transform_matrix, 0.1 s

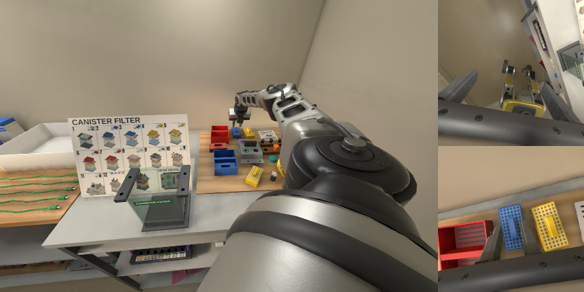R 447 -740 79, 28 -34 -90, -77 -64 0, 30. L 361 179 417, 0 0 -100, 0 -100 0, 110. Base. Head -54 38. Camera 91 -70 505, 46 -64 -61, -81 -59 0
right matrix: 0.573 -0.769 0.282 0.447 -0.691 -0.639 -0.338 -0.740 0.440 -0.001 -0.898 0.079; gripper: 0.030
left matrix: 1.000 0.001 0.000 0.361 0.001 -1.000 -0.003 0.179 0.000 0.003 -1.000 0.417; gripper: 0.110
base: 0.000 0.000 0.000
head: -0.943 0.662

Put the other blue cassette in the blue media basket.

right matrix: 0.574 -0.769 0.281 0.447 -0.691 -0.639 -0.337 -0.740 0.439 0.000 -0.898 0.070
head: -0.942 0.662
